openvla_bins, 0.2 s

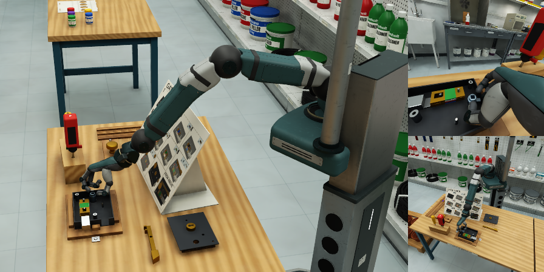R -350 186 1796, -27 96 -1, -89 -24 37, 13, tips 17 26 106, 18 66 107, 7 43 74. Base. Camera 1080, 3 -87 -48

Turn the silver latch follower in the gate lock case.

128 128 128 138 122 120 38 128 128 128 128 130 128 128 128 128 128 128 128
